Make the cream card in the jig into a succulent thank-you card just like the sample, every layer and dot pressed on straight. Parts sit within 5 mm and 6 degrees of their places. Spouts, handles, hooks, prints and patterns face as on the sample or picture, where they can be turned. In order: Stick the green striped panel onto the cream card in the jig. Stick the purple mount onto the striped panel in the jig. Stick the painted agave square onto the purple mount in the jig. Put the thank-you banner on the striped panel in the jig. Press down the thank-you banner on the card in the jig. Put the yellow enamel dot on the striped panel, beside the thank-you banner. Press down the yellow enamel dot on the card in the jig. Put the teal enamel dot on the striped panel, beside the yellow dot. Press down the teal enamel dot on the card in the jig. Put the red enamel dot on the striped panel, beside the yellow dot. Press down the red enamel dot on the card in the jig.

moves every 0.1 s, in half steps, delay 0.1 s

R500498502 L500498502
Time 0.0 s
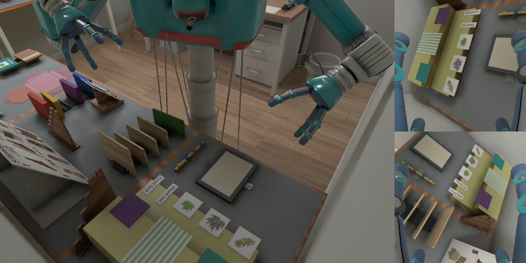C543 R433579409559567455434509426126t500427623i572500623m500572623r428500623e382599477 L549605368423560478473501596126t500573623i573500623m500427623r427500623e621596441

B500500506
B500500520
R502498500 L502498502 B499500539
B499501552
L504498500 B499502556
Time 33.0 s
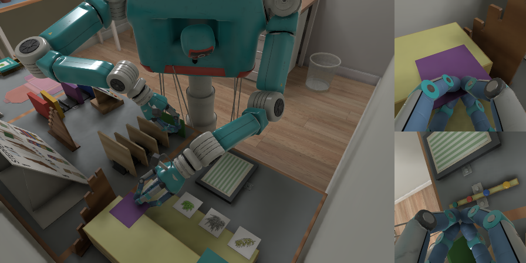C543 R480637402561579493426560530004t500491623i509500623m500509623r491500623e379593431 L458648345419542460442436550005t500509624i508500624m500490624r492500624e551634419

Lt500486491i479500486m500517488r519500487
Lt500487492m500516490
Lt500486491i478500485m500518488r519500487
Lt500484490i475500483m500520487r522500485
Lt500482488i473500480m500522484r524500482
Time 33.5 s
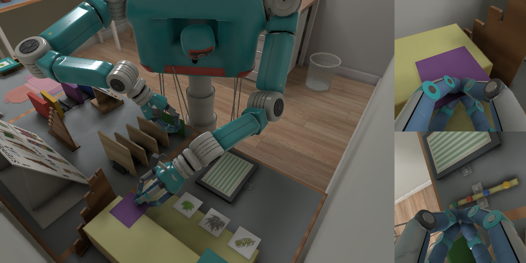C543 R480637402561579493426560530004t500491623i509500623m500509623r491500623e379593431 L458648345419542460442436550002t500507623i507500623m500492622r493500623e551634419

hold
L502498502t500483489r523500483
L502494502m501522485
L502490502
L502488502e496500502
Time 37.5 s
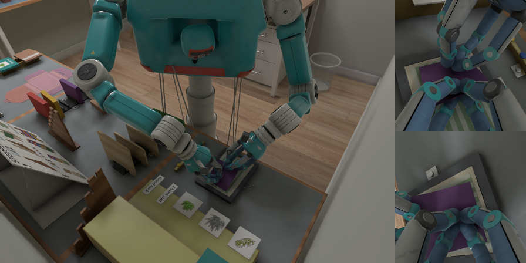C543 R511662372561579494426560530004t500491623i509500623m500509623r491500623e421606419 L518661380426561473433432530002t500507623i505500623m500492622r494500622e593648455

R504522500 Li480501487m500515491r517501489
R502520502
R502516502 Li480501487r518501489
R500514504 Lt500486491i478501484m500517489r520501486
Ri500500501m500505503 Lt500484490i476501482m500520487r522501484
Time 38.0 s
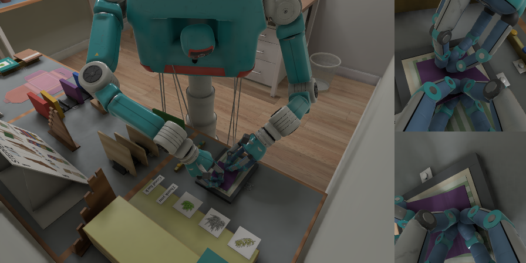C543 R512665372562578493426561529000t500491623i508500622m500505621r490500624e424608420 L519663381426561473433432529002t500507623i505500623m500491622r494500622e594648456

Lt500482489i474501480m500522485r524501482
Rm500506504 Lt500487492i479501486m500517490r519501488
Rm500507504 Lt500496497i493500496m500506497r507500496
Lt500501500i501500500m500499500r499500500
Ri501500502m500509504 Lt500502500i502500500m500498500r498500500
Lt500503500i503500500m500497500r496500500
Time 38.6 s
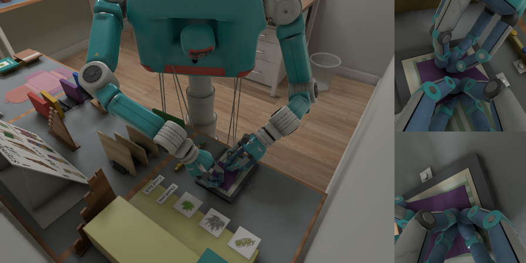C543 R512665372562578493426561529000t500491623i508500623m500505622r490500624e424608420 L519663381426561473433432530004t500508623i506500623m500490623r493500623e594648456

Ri502500502m500510505 Lt500503500i503500500m500497500r496500500
Rm500511504 Lm500497500r496500500
L502498500r496500500
Rm500512505 Lm500498499
Ri503500501m500513505 Lr497500500
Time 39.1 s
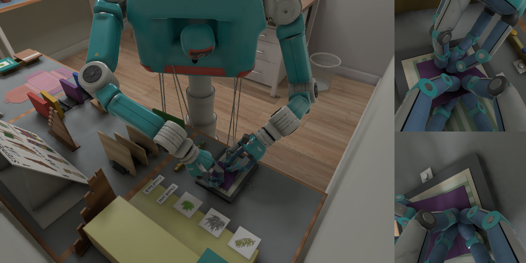C543 R512665372562578493426561529001t500491623i508500623m500506622r490500624e424608420 L519663381426561473433432530011t500512623i510500623m500487623r490500622e594648456

Lr497500501
Rm500514506
Ri503500502m500515506
Ri504500502
Rm500516506 Lm500501501
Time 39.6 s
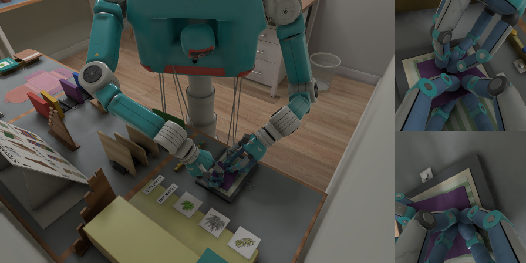C543 R512665372562578493426561529001t500491623i508500623m500506621r490500624e424608420 L519663381426561473433432530013t500512623i510500623m500485622r488500622e594648456

Rm500517507
hold
Rm500518507 L502498502
Rm500519507
L504498502m500501499r499500500
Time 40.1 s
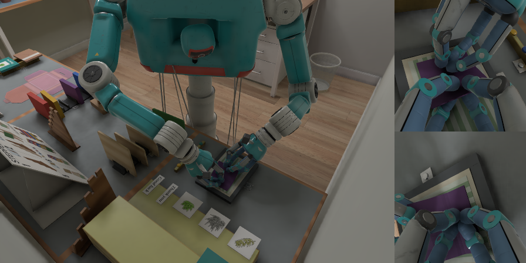C543 R512665372562578493426561529001t500491623i508500623m500506621r490500624e424608420 L519663381426561473433432530013t500512623i510500623m500485623r488500623e594648457

Rm500520508 L504498504m500502499r501500500
L504498504
Ri504500503m500521508 L504498502
Rm500522508 L504498502
L504498502
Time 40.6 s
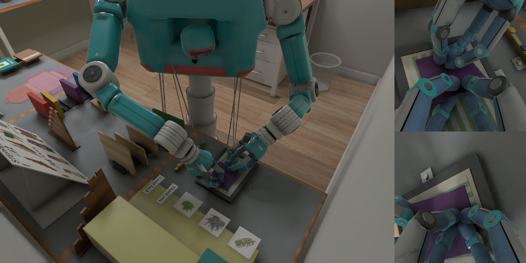C543 R512665372562578493426561529001t500491623i509500623m500506622r490500624e424608420 L520663382426561473433432530012t500512623i510500623m500486623r488500623e595648457

Ri504500502m500523508 L506498504
L506498504
Rm500523508 L508498504
Rm500524508 L510498506
L512498508m500500499
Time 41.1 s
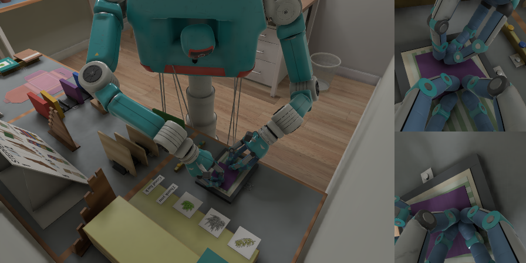C543 R512665372562578493426561529002t500491623i509500624m500506622r490500624e424608420 L522663384426561473433432530012t500512623i510500623m500487623r488500623e596647459

Rm500525508 L514498508m500500499
Ri503500501 L516498508i501500499m500499500
Rm500526508 L516492510i503500500m500501501r499500500
L514486508t500501500i503500500m500501501e506500510
Rm500527508 L510488506m500501501
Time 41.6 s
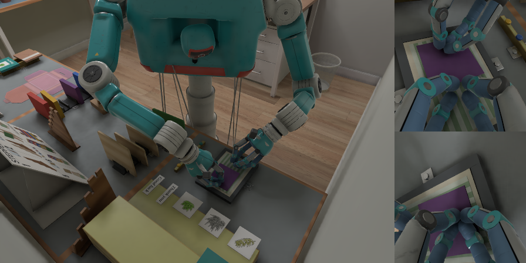C543 R512665372562578493426561529002t500491623i509500624m500506622r490500624e424608420 L525662386426561473433432530012t500512623i511500623m500486622r488500623e599647462

Ri502500501
hold
Rm500528508
Ri501500501
hold
Rm500529509 L500498496
Rm500529508
Ri500500501 L502500498
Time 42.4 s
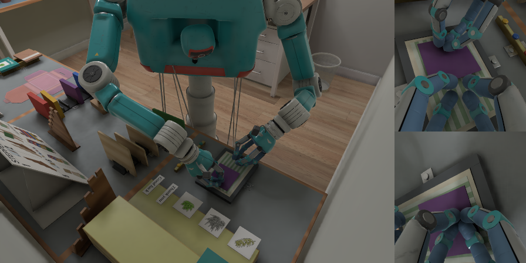C543 R512665372562578492426561529002t500491623i509500624m500506622r490500624e424608420 L526660386426561473433432530012t500513623i513500623m500487623r487500623e599647462

Ri499500500m500530508 L502500498
hold
Rm500530508
R498512504t500506499i494500499m500504504r506500499 Lt500508500i508500500m500492500r492500500
R500506504502502502500t500506500m500498502 L502494500t500514500i514500500m500486500r486500500
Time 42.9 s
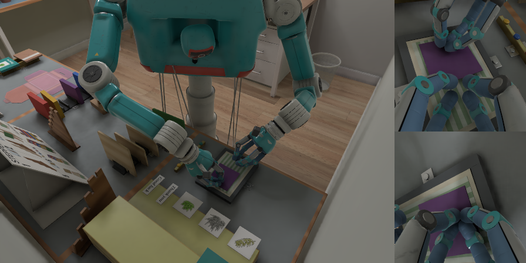C543 R512665372562578493426561529001t500492623i509500624m500506623r490500624e424608420 L527661386426561473433432530014t500514623i514500623m500486623r487500623e599647462

R500498504m500497501r506500499 L504492498
R502486502t500504498i492500497m500496498r507500497 L504490498
R514480510t500507496i489500495m500492496r510500495 L504490500
R532482526m500492496r510500496 L502492500
R534494530m500492496r510500496 L502492500
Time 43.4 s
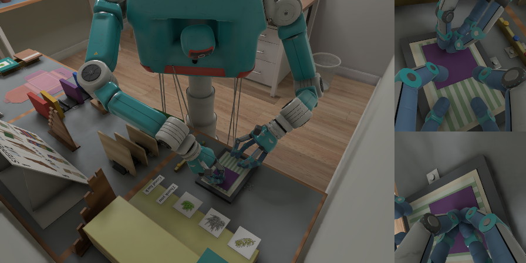C543 R515662374561579493426560530000t500494624i508500625m500506624r492500625e424606419 L527659386426561473433432530039t500527623i527500623m500474623r474500623e600646461

R518510516 L504492500
R504516504 L504490500
R498512502r509500495 L502490500
R498506502t500506497m500493496 L502492500
R498504502i490500495 L504492500
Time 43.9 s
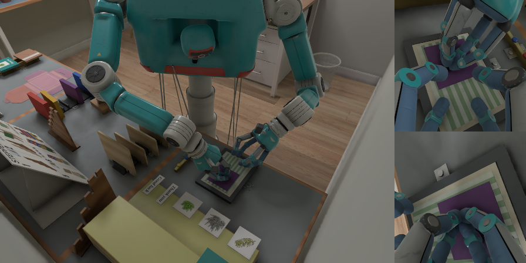C543 R518664376561579493426560530000t500494624i508500625m500506624r492500625e426608420 L528657385426561473433432529040t500527623i527500623m500473623r474500623e601646461

R498508502500500500500 L504490500
R498512502i491500495 L502490498
R496514504 L502492498
Rm500494496r508500495 L504492498
R498510502 L504492498
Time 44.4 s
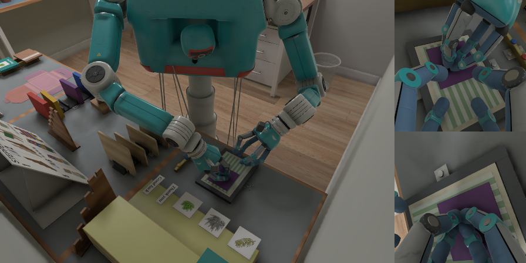C543 R518665376562578492427561530000t500494624i507500625m500505624r492500625e426608420 L529655385426561473433432530040t500527623i527500623m500473623r474500623e601645460

R498504502t500505497i492500496 L504492500
R498500502r508500496 L504492500
R500498502m500494497 L504492498
R500490502t500505497 L502490498
R500478502m500494497 L502490500
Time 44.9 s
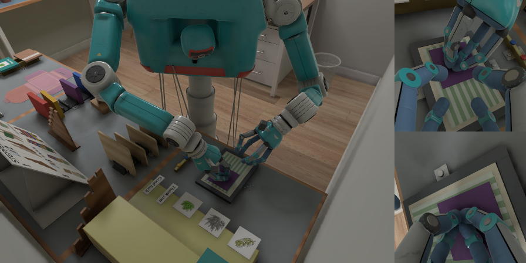C543 R518664376561579493426560530000t500494624i508500625m500506623r492500624e426608420 L530653384426561473433432530040t500527623i527500623m500473623r474500623e602645459

R492460506i492500496 L500488496498500500500
R480448514 L498484490496500502500
R460444528m500495497 L482488472492500504500
R436450545500502500500 L455502448484502506500e458512468
R421454555i493500496 L435512431476502510500e440516461
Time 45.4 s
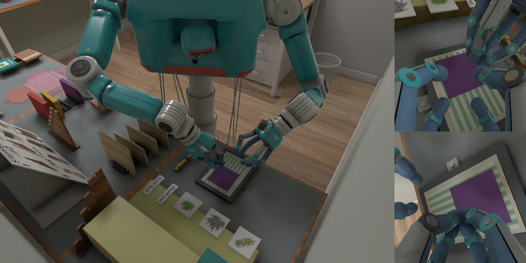C543 R509652382561579492426560530000t500494624i508500625m500506623r492500624e412602419 L526652378424557470435432535040t500527623i527500623m500473623r474500623e598645454

R417456559 L427514425474502510500e438514459
R419454559r507500496 L433514427476502510500e442508457
R419456559m500495497 L439512435478502510500e448502461
R423458555t500504497i493500496 L456508456484502506500e462500474
R434462549 L480502482492500502500e484500490
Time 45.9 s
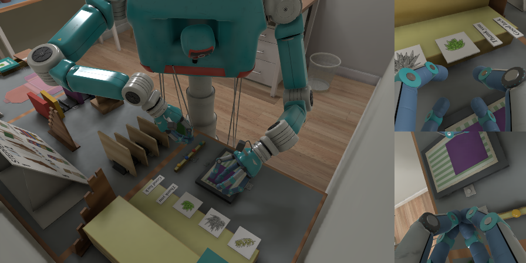C543 R486641398561579492426560531000t500494624i508500624m500506623r492500624e386595427 L508655359419543461442436550040t500527623i527500623m500473623r474500623e584647443

R454472538m500495497 Le498502500
R480486518
hold
hold
L502498502
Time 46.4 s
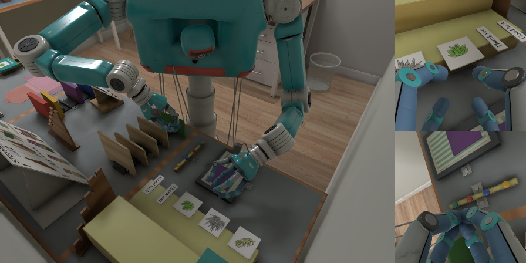C543 R480637403561579492426560531000t500494623i508500624m500506623r492500624e379592431 L508655359419543460442436550040t500527623i527500623m500473623r474500623e584647443

hold
hold
L500496504
hold
Rm500496497
Ri494500496
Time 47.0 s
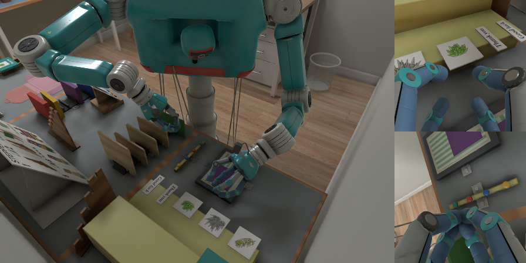C543 R480637403561579492426560531000t500494623i508500624m500506622r492500624e379592431 L508655359419543460442436550040t500527623i527500623m500473623r474500623e584647443

hold
L498500500
Rt500502498i496500497m500498498r504500497 L478512492
R500498502t500498499i501500499m500503500r500500499 L458524482
Rt500496500i504500500m500506501r497500500 L448522477498502502500
Rt500496500i504500500r497500500 L450516480
Rt500498500i502500500m500503500 L460506484500500500500
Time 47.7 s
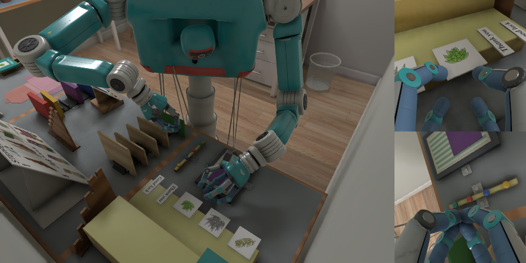C543 R480637403561579492426560530005t500491623i510500623m500510622r490500624e379592431 L499660355418542461443436551040t500527623i527500623m500473623r474500623e576647438

Rr499500500 L470498488
Ri499500500m500499500r501500500 L484496494
Rt500501500
Ri498500500m500498501 L500498502
hold
Rr501500500 Lt500495500i495500500m500504500r504500500
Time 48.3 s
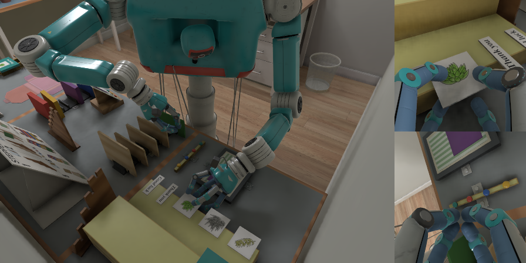C543 R480637403561579492426560530007t500490622i511500623m500511623r490500623e379592431 L493661353418542461443436551040t500527623i527500623m500473623r474500623e573646436

Rt500501501i499500500 Lm500505500r505500500
Lt500494500i495500500m500505500
Ri499500500m500499500r501500500 Lt500494500i494500500m500505500r505500500
Lt500495500i494500500m500505500r505500500
Lt500495500i494500500m500505500r505500500
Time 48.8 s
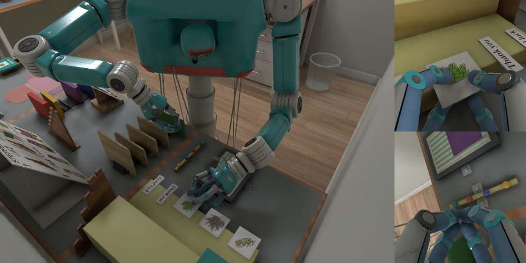C543 R480637403561579492426560531005t500491624i509500623m500509624r491500624e379592431 L493661353418542461443436551025t500518623i520500624m500480623r480500623e573646436

Lt500495500i494500500m500506500r505500500
Lt500495500i494500500m500506500r505500500
Lt500495500i494500500m500506500r505500500
Lt500495500i494500500m500506500r505500500
Lt500495500i494500500m500506500r505500500
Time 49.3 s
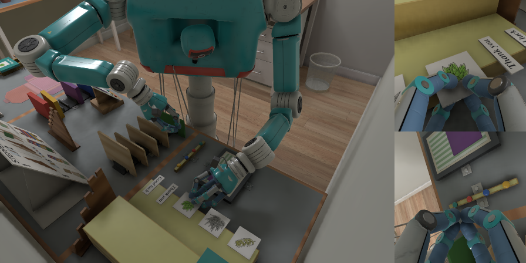C543 R480637403561579492426560531004t500491624i509500623m500509624r491500624e379592431 L493661353418542461442436551012t500511623i512500624m500486624r486500623e573646436

Lt500494500i494500499m500507499r506500500
Lt500494500i493500500m500508499r506500500
Lt500496498i494500497m500508496r506500497
L498496500t500490493i484500490m500517490r515500490
Lt500484488i476500481m500525482r524500482
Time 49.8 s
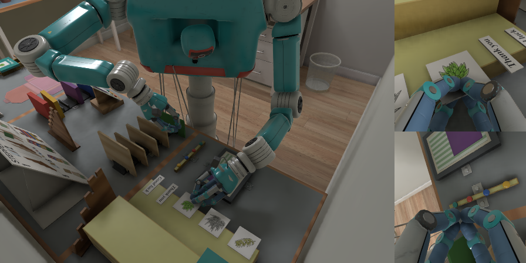C543 R480637403561579492426560530004t500491624i509500623m500509624r491500624e379592431 L494661353418542461442436551004t500508624i508500625m500490625r489500624e573646436

Lt500488491i481500487m500519488r518500488
Lm500517489r516500490
Lt500488492i482500487m500518488r516500490
Lt500488493i483500488m500517489r515500491
hold
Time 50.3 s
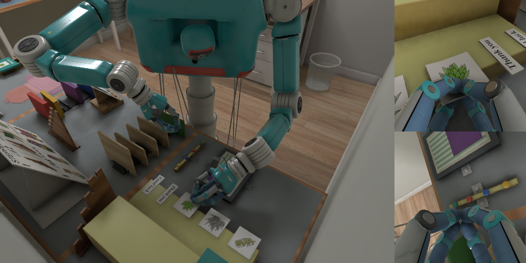C543 R480637403561579492426560531004t500491624i509500623m500509624r491500624e379592431 L493661352418542461443436551002t500507622i506500623m500491623r491500622e573646436

hold
L500494502
L500490502
L500486502
L500484500t500487492i480501487m500519488r517501489
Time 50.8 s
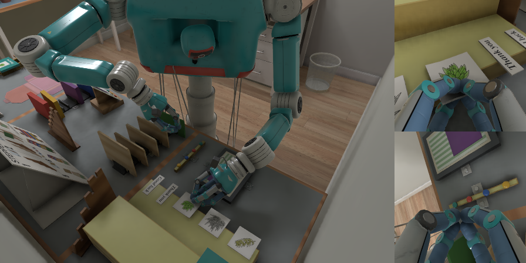C543 R480637402561579492426560531004t500491624i509500623m500509624r491500624e379592431 L493660352418543461442436550002t500507622i506500623m500491623r491500622e573646436

L500482500t500485490i478501484m500522485r520501487
L500478500t500484489i476501482m500524483r522501485e494500500
L500470500i476501482r521501485
L500462500i477501482r521501485
L502454502502498504500i477500482m500526481r522500484
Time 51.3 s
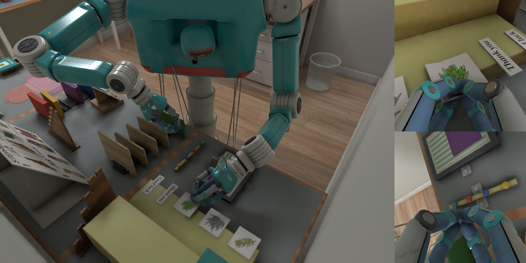C543 R480637402561579493426560531004t500491624i509500623m500509624r491500624e379592431 L493660353419544462441436549003t500506622i505500622m500490624r492500622e572646436

L504442502510496506500
L510474512526496502500
R504502498 L508482510534494504500t500489493i484500489m500518489r515500490
R516512484 L514484518534494498500
R530522472 L524482532532496490500
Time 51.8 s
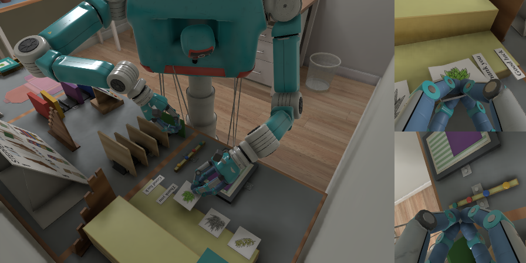C543 R481639401561579492426560531004t500491624i509500623m500509624r491500624e381593430 L495650355419550468442425531002t500507622i506500622m500491623r492500622e573644432

R542532460 L544492550528498486500e524502510
R550540452 L561506565522498486500e540510534
R552540451 L571520573512500490500t500487492i482500488r517500489e551518556
R550538450 L571528573t500486491i480500486m500521487r519500488
R544534456 L563528565t500484489i478500483m500523484r521500485
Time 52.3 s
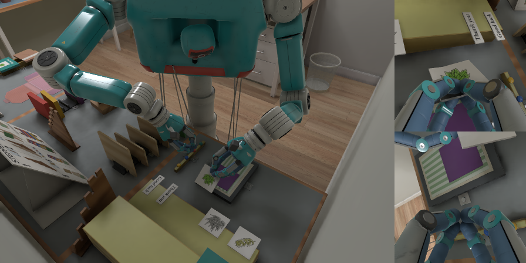C543 R493648389561579493426560531004t500491624i509500623m500509624r491500624e393598424 L509652370425562476434427518002t500507622i506500622m500491623r492500622e581646439

R536528466 L551522552t500486491i480500486m500521487r519500488
R520514482 L530512530t500489493i483501489m500517489r515501490
R506502494
L500496502t500488493i483501489r515501490
Li483501489r515501491
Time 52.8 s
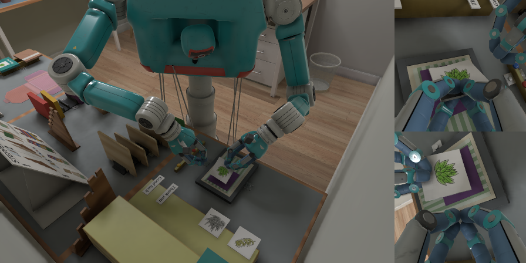C543 R500653383561579492426560531004t500491624i509500623m500509624r491500624e404602421 L518656379425561476434427518002t500507622i506500622m500491623r492500622e590648452

R502498500 L500500502500500498500
R518506488500498500500 L500512502496502494500
R536514472 L500522502492504488500
R544516466 L502526502492504490500i483501489m500517490r516501491
R542516468498498500500 L502524500i483501489r516501490
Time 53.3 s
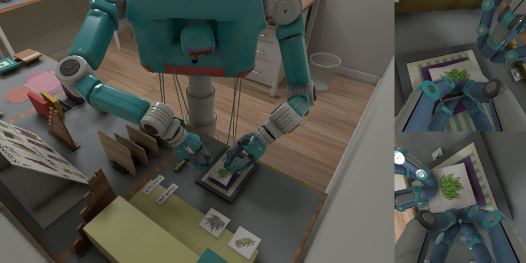C543 R506656378561579493426560530004t500491624i509500623m500509624r491500624e413604419 L519661379428565475430432522002t500507623i506500622m500491623r492500622e591648452

R532520478 L500514502
R522522488 Le492504506
R510524496
R504522500 Lt500488492i483501489r516501490
R504522500 Li483501489r516501490
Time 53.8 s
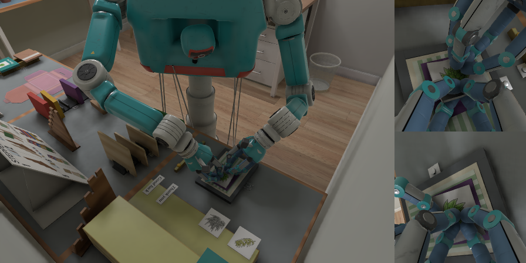C543 R511662374561579493426560529004t500491624i509500623m500509624r491500624e421606419 L519663379428565475430432523002t500507623i506500622m500491623r492500622e590649454

R504520500 Li483501489r516501490
R502516502 Lt500487492i482501488m500518489r517501489
L500496500t500485491i479501486m500520487r519501487
Rm500504502 L500496500t500484489i477501483m500523485r521501485
Lt500483488i476501482m500524484r522501484
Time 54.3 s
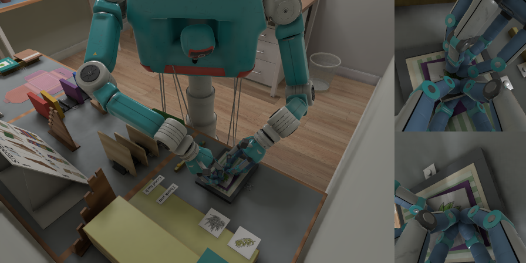C543 R512664374562578492426561529001t500491624i509500623m500506622r491500623e422608420 L519663379429565475430432523002t500507623i506500622m500491623r492500622e590648454

Rm500505503 Lt500487492i482500488m500518489r518501489
Rm500506503 Lt500496498i494500497m500507497r506500497
Ri500500501 Lt500501500i501500500m500499500r499500500
Rm500507503 Lt500502500i502500500m500498500r498500500
Lt500503500i503500500m500497500r496500500
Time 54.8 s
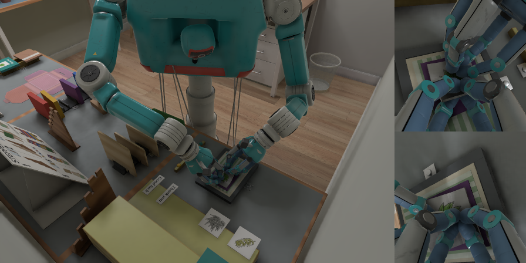C543 R512664374562578492426561529001t500491624i508500623m500506622r491500624e422608420 L519663379428565475430432523006t500509623i508500623m500489624r491500622e590649453

Ri500500501m500508504
Lm500498500
Rm500509504 Lr497500500
Lm500498499r497500500
Rm500510504 Lr497500500
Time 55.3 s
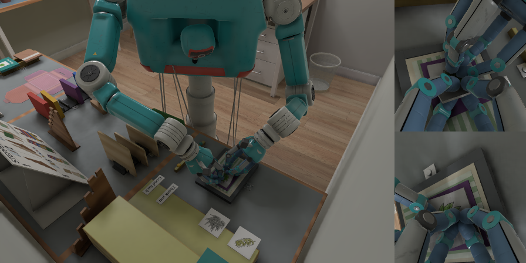C543 R512664374562578492426561529001t500491624i508500623m500506622r491500624e422608420 L518663379428565475430432523011t500511623i510500623m500486624r488500622e590649453

hold
Rm500511505 Lm500501499
hold
Rm500512505 Lm500502499
Lm500503499
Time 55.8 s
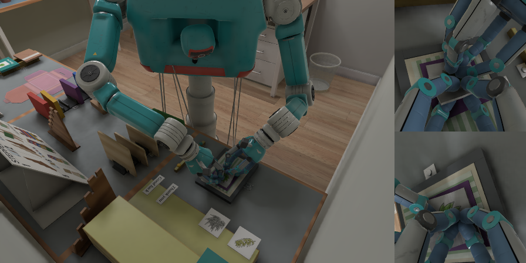C543 R512664374562578492426561529001t500491624i508500623m500506622r491500624e422608420 L518663379428565475430432523012t500511623i510500623m500485623r486500622e590649454

Rm500513505 L504498500r501500500
L506498502m500503499
Rm500514505 L506496502m500503499
Rm500515506 L506496502m500504499r502500500
Ri501500500 L506496502
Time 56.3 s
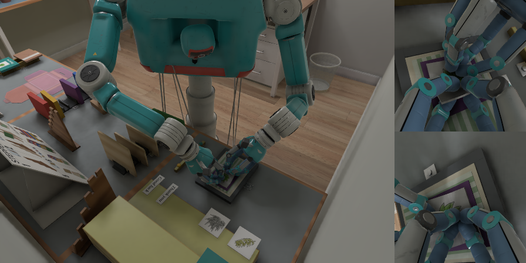C543 R512664374562578492426561529002t500491624i508500623m500506622r491500624e422608420 L519663380428565475430432523012t500511623i510500623m500485624r486500622e591648454

L508496504
Rm500516506 L508496504m500505498
L508496504r502500499
Rm500517507 L508496504m500504497
Ri501500501 L510496506
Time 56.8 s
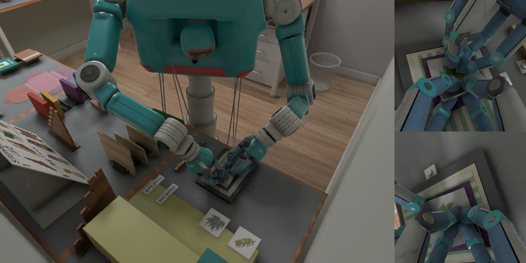C543 R512664374562578492426561529002t500491624i509500623m500506622r491500624e422608420 L520663380428565475430432523010t500511623i510500623m500487624r487500622e592648455

Rm500518507 L512496508m500504497
L514496508r501500500
Rm500519507r501500499 L512496510m500502499
L512498508r501500500
Rm500520507 L514498510m500499501
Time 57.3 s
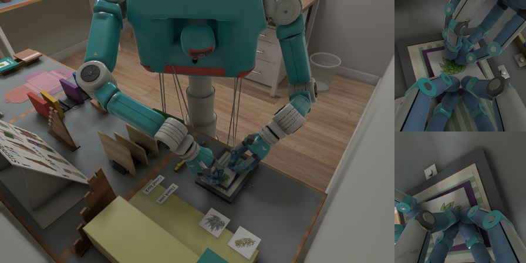C543 R512664374562578492426561529002t500491624i509500623m500506622r490500624e422608420 L523663382428565475430432523008t500511623i510500623m500489622r488500622e594648457

Rm500521507 L514492512t500502500i502500500m500498501
L514486512i503500500m500498501r499500501
Rm500522508 L508488506
hold
Rm500523508
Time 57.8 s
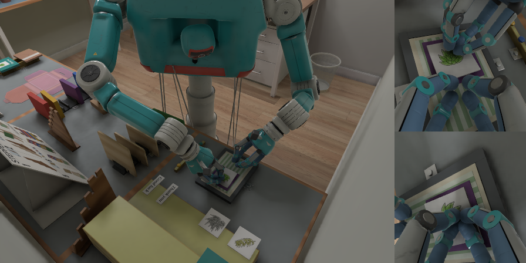C543 R512664374562578492426561529002t500491624i509500623m500506622r490500624e422608420 L526661385428565475430432523011t500513623i512500623m500487623r488500623e596647459

Ri499500500 Lr499500500
Rm500524508
hold
L500498498
Rm500525508
L500498498
Rm500526508
hold
Rm500527508
R498508504t500506500i494500500m500503504r506500500 L506494500t500509500i509500500m500491500r492500500
R498502504502502502500m500498502 L514482498t500514500i514500500m500486500r486500500
R500494502i494500499m500497500r507500499 L518472498
